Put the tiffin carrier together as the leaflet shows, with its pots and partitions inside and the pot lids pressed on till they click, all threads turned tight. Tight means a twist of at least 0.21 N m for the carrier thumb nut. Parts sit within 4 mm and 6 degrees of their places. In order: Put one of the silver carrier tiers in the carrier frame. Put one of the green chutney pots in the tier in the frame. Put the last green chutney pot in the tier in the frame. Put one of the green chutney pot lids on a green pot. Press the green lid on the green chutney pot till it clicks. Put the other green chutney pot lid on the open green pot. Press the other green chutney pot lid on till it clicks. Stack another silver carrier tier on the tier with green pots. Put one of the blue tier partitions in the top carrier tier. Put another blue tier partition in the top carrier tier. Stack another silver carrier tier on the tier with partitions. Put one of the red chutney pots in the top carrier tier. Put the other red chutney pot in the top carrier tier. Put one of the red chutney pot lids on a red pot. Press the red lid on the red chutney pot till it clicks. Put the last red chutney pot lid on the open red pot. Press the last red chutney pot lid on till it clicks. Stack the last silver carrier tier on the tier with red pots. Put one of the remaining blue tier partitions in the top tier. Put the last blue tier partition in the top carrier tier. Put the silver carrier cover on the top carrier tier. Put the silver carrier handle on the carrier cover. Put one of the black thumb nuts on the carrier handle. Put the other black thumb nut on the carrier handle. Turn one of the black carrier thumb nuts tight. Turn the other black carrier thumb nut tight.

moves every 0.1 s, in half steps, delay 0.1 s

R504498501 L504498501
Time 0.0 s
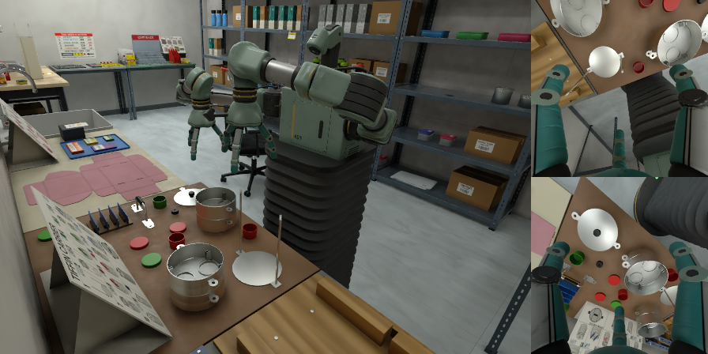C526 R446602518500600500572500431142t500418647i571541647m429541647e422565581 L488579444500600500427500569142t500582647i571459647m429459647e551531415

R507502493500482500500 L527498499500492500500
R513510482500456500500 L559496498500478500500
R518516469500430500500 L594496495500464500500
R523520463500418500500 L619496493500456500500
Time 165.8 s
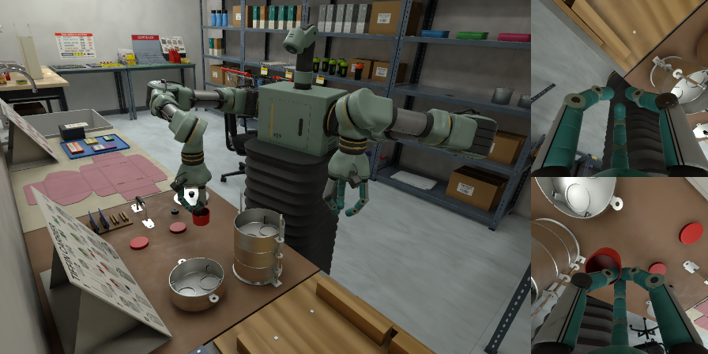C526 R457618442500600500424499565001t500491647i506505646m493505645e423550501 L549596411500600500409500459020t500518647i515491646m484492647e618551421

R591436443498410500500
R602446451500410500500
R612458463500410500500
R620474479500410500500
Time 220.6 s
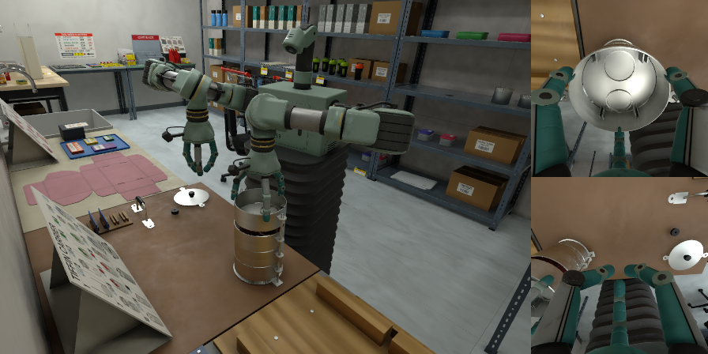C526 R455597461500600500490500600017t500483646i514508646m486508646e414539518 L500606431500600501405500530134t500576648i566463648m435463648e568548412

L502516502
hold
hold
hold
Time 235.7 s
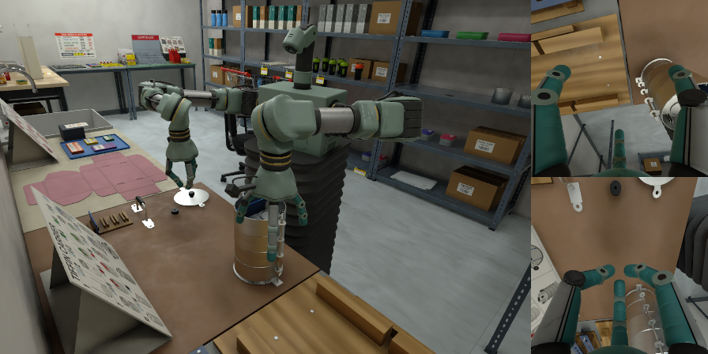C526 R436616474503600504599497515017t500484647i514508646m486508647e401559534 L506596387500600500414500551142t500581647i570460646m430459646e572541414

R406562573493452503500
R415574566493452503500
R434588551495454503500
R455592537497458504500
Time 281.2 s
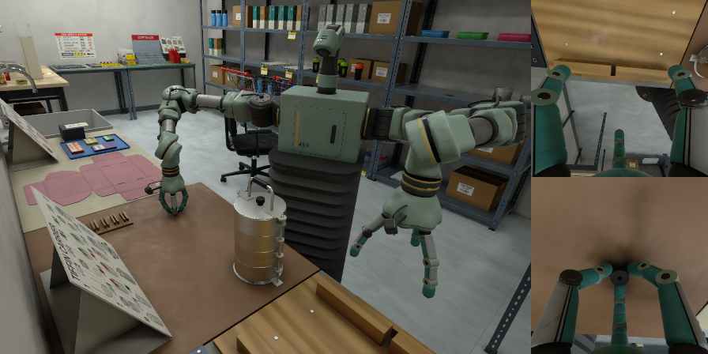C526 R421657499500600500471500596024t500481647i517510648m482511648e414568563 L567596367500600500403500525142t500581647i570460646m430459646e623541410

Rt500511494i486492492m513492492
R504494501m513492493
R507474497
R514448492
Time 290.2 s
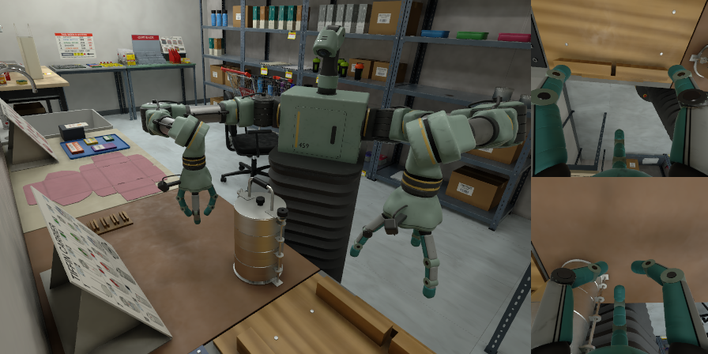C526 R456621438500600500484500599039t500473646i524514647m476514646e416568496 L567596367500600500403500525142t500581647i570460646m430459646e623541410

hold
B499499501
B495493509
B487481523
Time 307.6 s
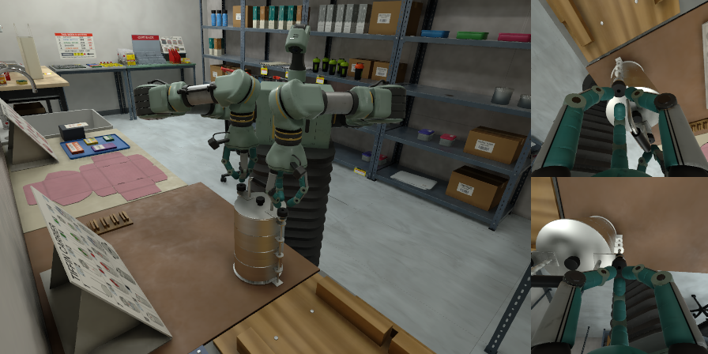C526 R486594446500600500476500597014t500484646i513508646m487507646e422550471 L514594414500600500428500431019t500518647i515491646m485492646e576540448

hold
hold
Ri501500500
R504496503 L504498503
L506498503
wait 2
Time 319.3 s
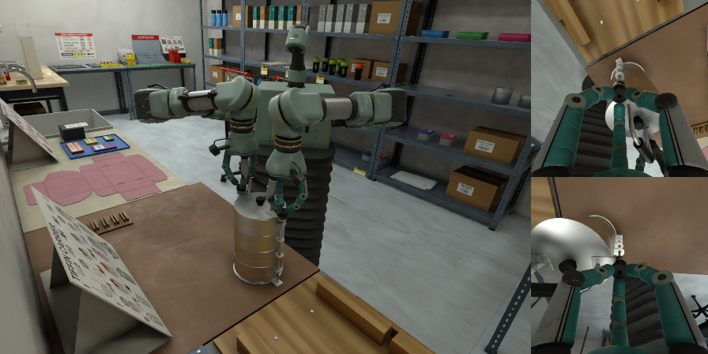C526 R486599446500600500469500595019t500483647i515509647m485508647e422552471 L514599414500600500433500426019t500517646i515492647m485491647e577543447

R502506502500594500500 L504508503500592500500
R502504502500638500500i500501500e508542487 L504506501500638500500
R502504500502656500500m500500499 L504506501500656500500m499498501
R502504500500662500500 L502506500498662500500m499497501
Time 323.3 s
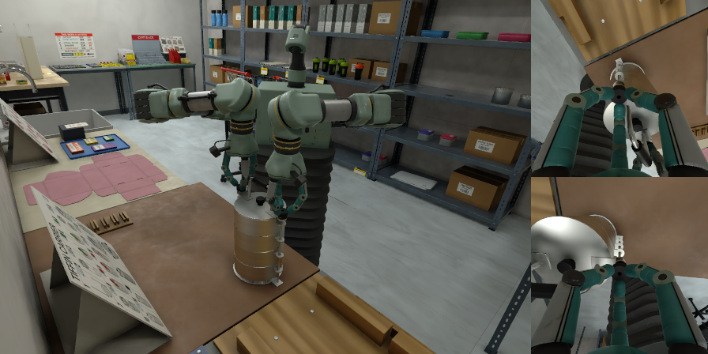C526 R486599446500600500486500599018t500483647i515508646m485509646e422554471 L514599415500600500421500438019t500517647i515492646m484492647e577543447

R502504502500656500500i500501501e508546487 L502504500500656500500
R502504502500662500500 L502504500500662500500i500500501
R504502501500654500500i500502501 L502502500500654500500m501498500
R504496501500614500500 L504496501500614500500
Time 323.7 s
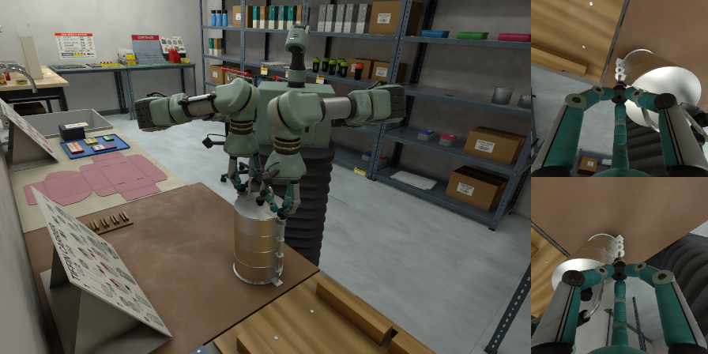C526 R486599447500600500566500575018t500483647i515507646m485510647e423560469 L514599415500600500402500519019t500517647i514491647m484493647e576540448

R504490501500556500500 L504492503500556500500
R502490500500476500500i500503501m500498500 L504490501500476500500t500500499i501500500
R502492502500410500500 L504492503500410500500
R501494504500364500500i501500500m500499500 L502494502500364500500
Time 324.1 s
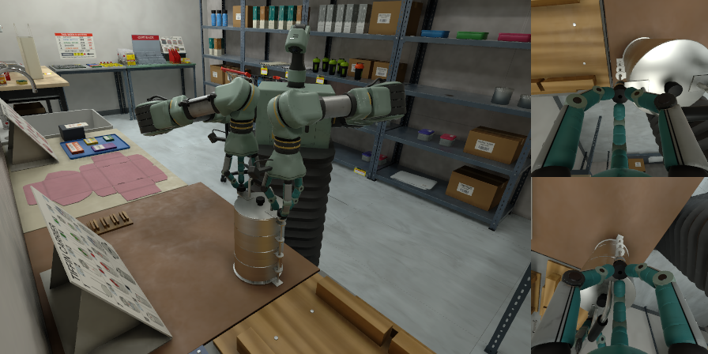C526 R486598446500600500571500570019t500483647i515510647m485508646e423559469 L514598414500600500404500526019t500517646i515491647m485491647e576539448

R503496505500346500500i500499500m500501500e495468507 L501496504500346500500e501520496
R503496505500340500500m500501500 L501496504500340500500t500500501m500501500
R504498503500348500500 L503498505500348500500
R502504500500390500500 L504506503500390500500
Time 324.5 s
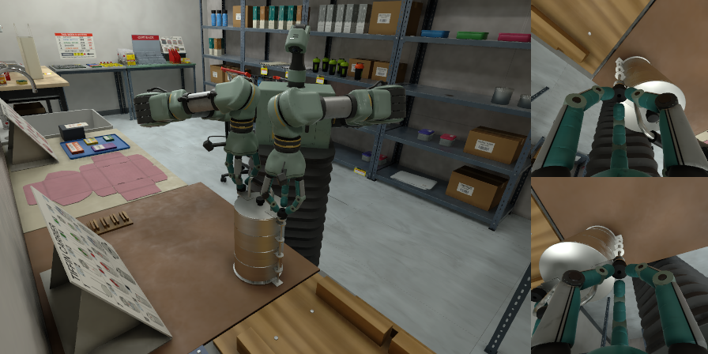C526 R486598447500600500492500600019t500483647i515509647m485509647e422553471 L514598415500600500417500444019t500517647i515491647m485491647e577541447

R502510502500448500500 L504510503498446500500
R502510502498528500500 L502510502500528500500
R501506504500594500500 L502506502500594500500
R502504502500638500500 L502506500500638500500
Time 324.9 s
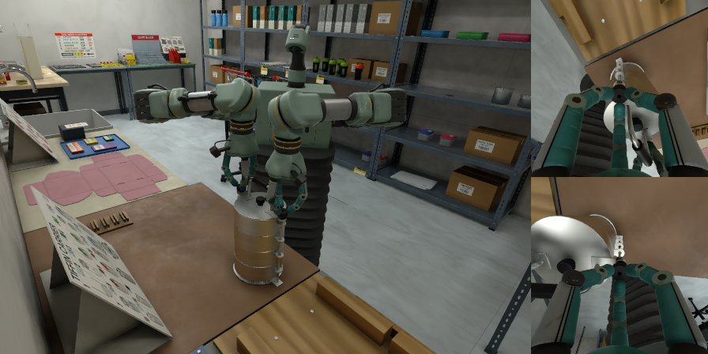C526 R486599446500600500486500599019t500482647i516508647m485509646e422554471 L514599415500600500421500438018t500517647i515491647m485493646e577542447

R502502500500656500500e508544487 L502506500500656500500m499498501
R502502500500662500500i499501500 L502504500498662502500
R502502502500654500500i499501500m499500501 L502504500498654500500m499497502
R502496502502614500500i499501499 L502498500500614500500
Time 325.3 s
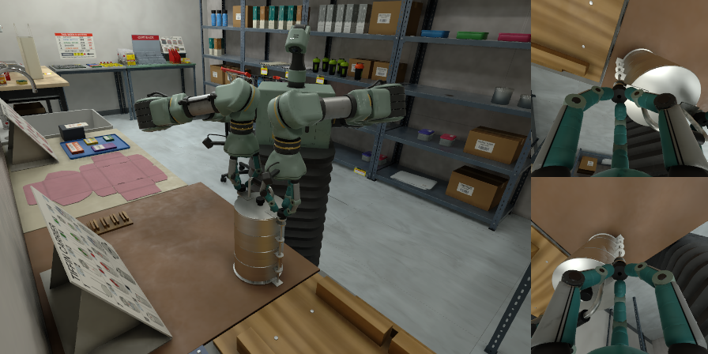C526 R486599446500600499566500575019t500482647i516508647m485509646e423560469 L514599415500600500402500519019t500517647i515490647m485493646e576540448

R502490502502556500500 L502492500500556500500m499496502
R502490502500476500500 L502492500500476500500i500501500
R504490503500408500500 L504492501500410502500m500497501e499512494
R503494505500364500500 L504494503500364500500m501500500e501518494
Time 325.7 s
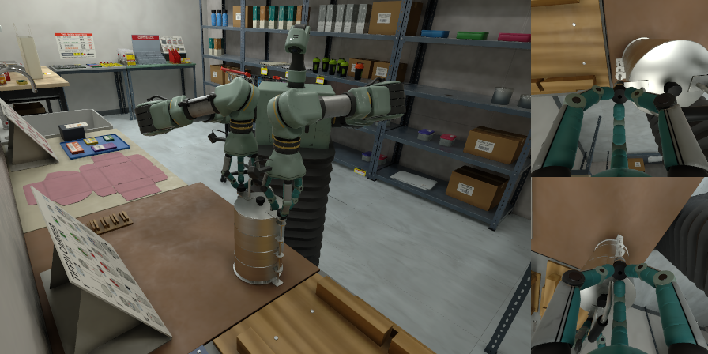C526 R486598446500600500571500570019t500483647i515509646m484509647e423559469 L514598414500600500404500526020t500517647i515491647m484489647e576539448

R503496505500346500500 L503496505500346500500m500501500
R502498502500342500500 L503498505500340500500m500502499
R502498502500348500500 L504498503500348500500
R502496502500390500500e499482504 L502498502500390500500
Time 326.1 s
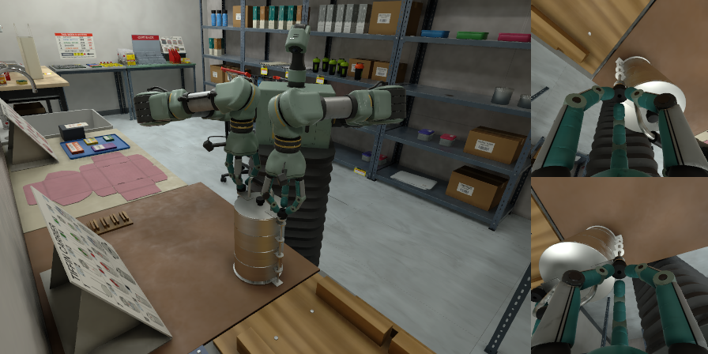C526 R486598446500600500492500600019t500483647i514509646m484509647e422553471 L514598414500600500417500444019t500517647i515491647m485491647e577541447

R502496502500438500500 L502498502500438500500
hold
R502498502
hold
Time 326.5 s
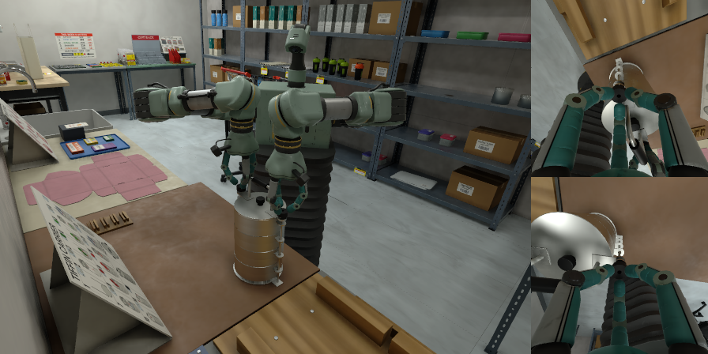C526 R486598446500600500466500594019t500483647i514509646m484509647e422552471 L514598414500600500436500423019t500517647i515491647m485491647e577542447

hold
R504504503 L504504503
R504510503500508500500 L504508503500508500500
R504512503500550500500 L504510503500550500500
R502506502500598500500 L504506503498598500500
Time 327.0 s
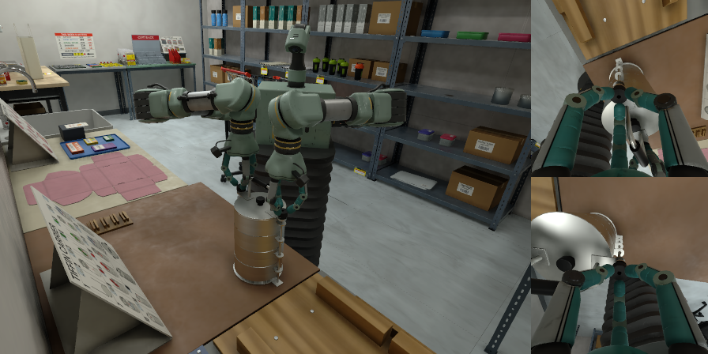C526 R486599446500600500471500596019t500483647i515509646m485509647e422553471 L514599414500600500431500427019t500517647i515491647m484492646e577542447

R502504502500638500500i501500501m500499500 L504504503498638500500
R502504500500656500500 L504504503500656500500m501499500
R502502500500662500500m500499499 L502502502500662500500
R502502500500654500500e508542489 L504502501500654500500t500500499m501498501
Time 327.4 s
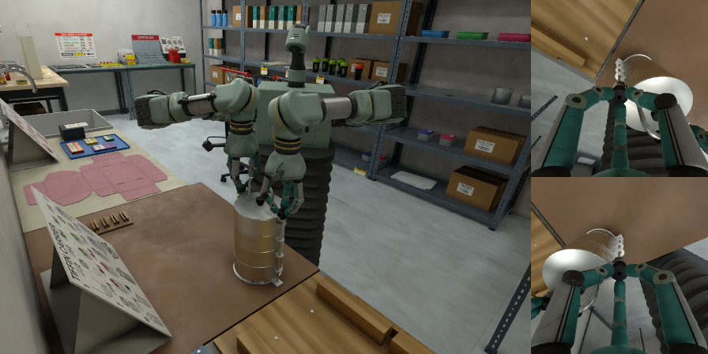C526 R486599446500600500548500588019t500483647i515509646m485509647e423558470 L514599415500600500400500498019t500518647i515491647m484493646e577540448

R502496502500612500500 L504496501500612500500
R502490502500556502500 L504490501500554500500m502497501
R502490502502474502500m500498500 L502490500500474500500e494506499
R502490502500408502500 L502492502500408500500t500499500e496512497
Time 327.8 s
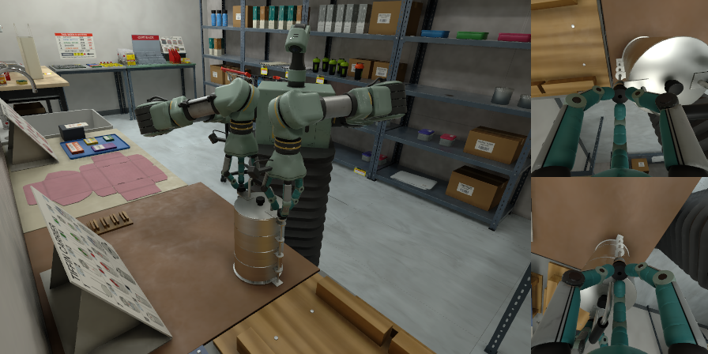C526 R486599446500600500581500559019t500483647i516509647m485509646e423561469 L514599414500600500408500540019t500518646i515492647m485490647e576539448

R504494503500364500500m500500501 L503494505500364500500e499516496
R504496503500346500500 L503496505500346500500m499501500
R504496503500342500500i499500500m500501500 L503496505500340500500m499502499
R502498502500348500500 L502500502500348500500
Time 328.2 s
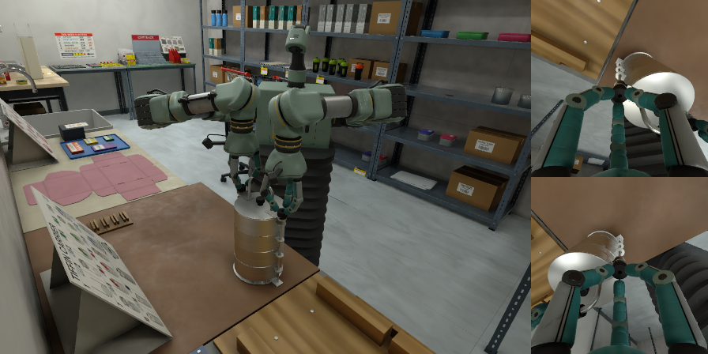C526 R486598446500600500514500599019t500483647i516509647m485509647e423555470 L514598415500600500407500463019t500517646i515492647m485491647e577540448

R502504502500390500500 L502506502500390500500
R502510502500446500500 L502510502500446500500
R502510502500528500500e501524494 L504510503500528500500
R502506502500594500500 L504506503500592500500
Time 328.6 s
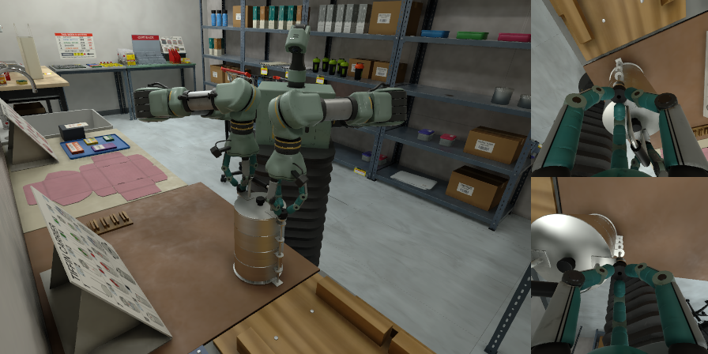C526 R486599446500600500472500596019t500483647i515509647m485509646e422552471 L514599415500600500431500427018t500517646i515492647m485492646e577542447

R502504502500638500500 L504506503500638500500
R502504502500656500500i500501500 L502504500500656500500m500498501
R502504502500662500500 L502504500500662500500
R504502503500654500500 L502502502500656500500e494500501
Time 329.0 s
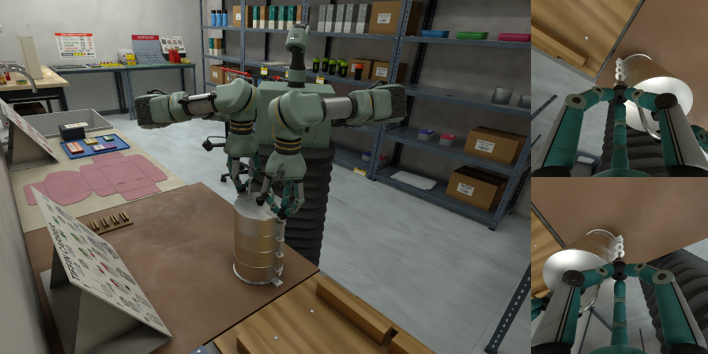C526 R486599446500600500548500588019t500483647i515507646m485509646e423558470 L514599415500600500400500497018t500517646i514491646m485492646e577540448

R504496503500614500500i500502501 L502496502500614500500i502500501
R504490501500556500500m500499501 L502490502500556500500
R504490501500476500500i500503501 L504490501500476500500m500498501
R504492503500410500500m500499500 L504492503498410500500t500501501
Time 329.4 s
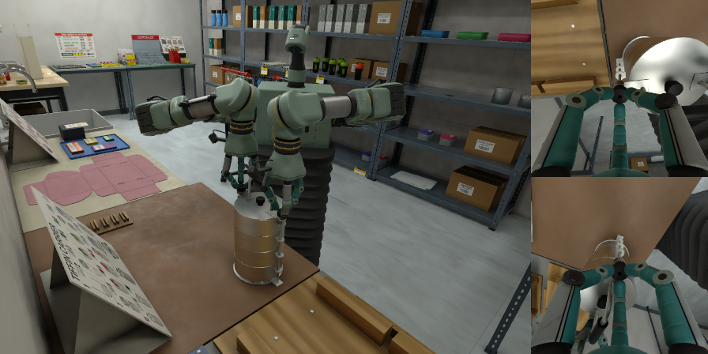C526 R486599446500600500580500559019t500483647i516509647m485509647e423560469 L514599414500600500408500540020t500517646i516491647m485491647e576539448

R503494505500364500500e495472507 L503494505498364500500i500500499
R501496504500346500500i500499500 L503496505500346500500m500501499
R502496502500340500500 L501496504500340500500t500499500
R502498502500348500500 L502500502500348500500
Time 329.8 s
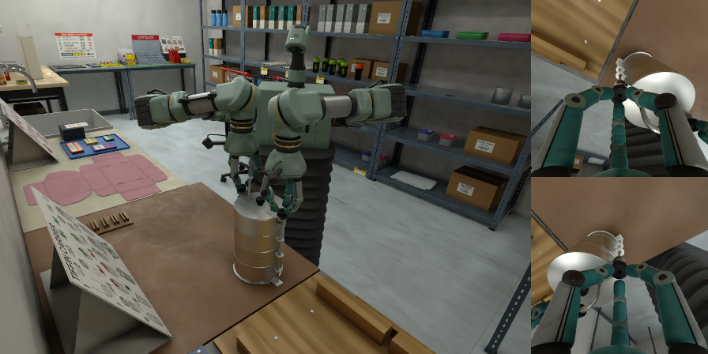C526 R486598447500600500514500599019t500483647i515509647m485508647e422555470 L514598415500600500407500463020t500518647i515491646m485491646e577540448

R502504500500390500500 L502506502500390500500
R502510502500448500500 L502510502500446500500
R502510502500528500500 L504510503500528500500i500500501
R502506502500594500500 L504506503500594500500
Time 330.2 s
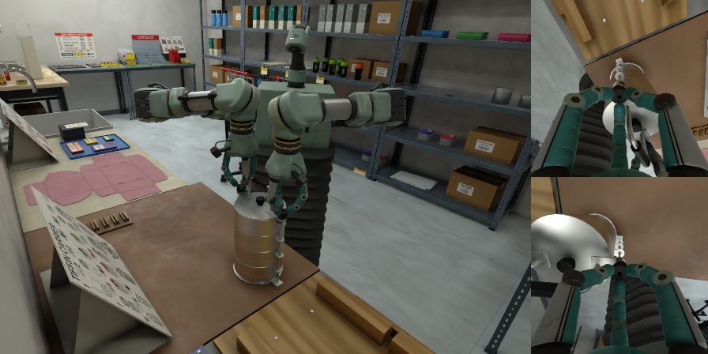C526 R486599446500600500472500596019t500483647i515509647m485508646e422552471 L514599415500600500431500427019t500517647i516491646m485492646e577542447

R502504502500638500500e508542487 L504504503500638500500m500500501
R502504502500656500500 L502504500500656500500
R502504502500662500500 L502504500500662502500t500500499m501498502
R502502502500656500500 L502502500500654502500m501497502
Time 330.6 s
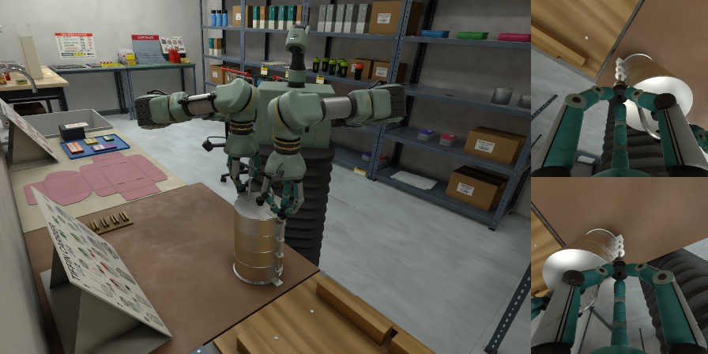C526 R486599446500600500548500588019t500483647i516508647m486509646e423558470 L514599415500600500400500498019t500517647i515491647m484493646e576540448

R502496502500614500500i499501499m499500501 L504498501500614502500
R502492502502556500500 L504492501498556500500
R502490502502476500500 L502492500498476500500i499501499m500496501
R502492502500410500500 L502492502498410500500e495512495
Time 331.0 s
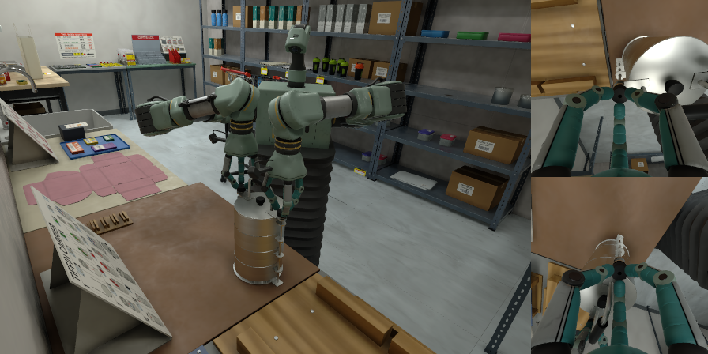C526 R486599446500600500580500559019t500483647i515509646m485509647e423561469 L514599414500600500408500540019t500517646i515491647m485490648e576538448

R503494505500364500500 L501494504500364500500m500500499
R503496505498346500500i500500501 L503496505500346500500m500501499
R504496503500340500500 L504496503500340500500i501500500
R502498502500348500500e499472506 L504498503500348500500
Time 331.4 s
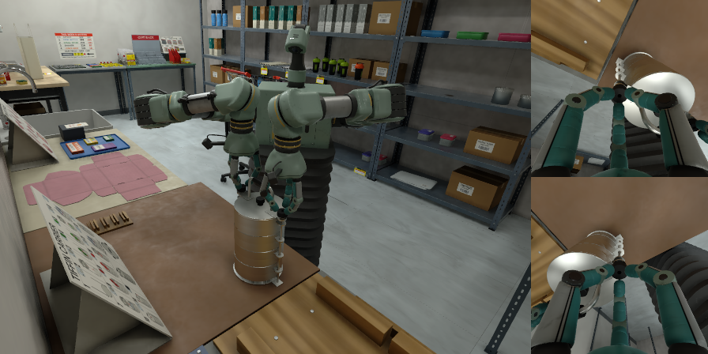C526 R486599447500600500514500599019t500483647i515509647m484509647e422554471 L514598415500600500407500463018t500517646i515492646m485491647e577540448

R502504502500390500500 L502506502500390500500
R502510502498446500500 L502510502500446500500
R502510502498528500500 L502510502500526500500
R502506502500594500500 L502506502500592500500
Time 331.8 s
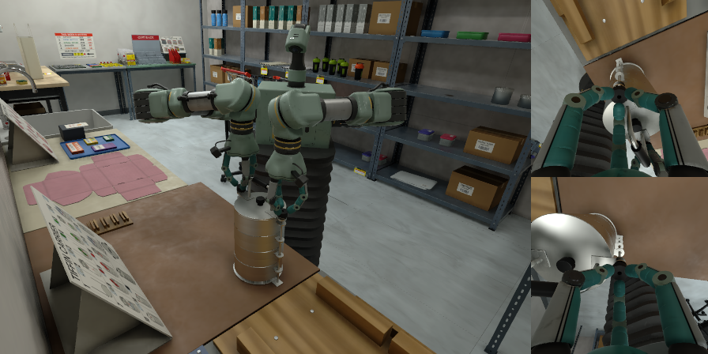C526 R486599447500600500471500596019t500483647i515509646m484509647e422553471 L514599415500600500431500427018t500517646i515491646m486491646e577542447

R502504500500638500500i501500500 L504504503500638500500m499500501
R504504501502656500500 L504504501500658500500m499499501
R502504500500662500500 L504504501500662500500i499500500
R502502500500656500500 L504502501500654502500t500497499i495503498m504501499
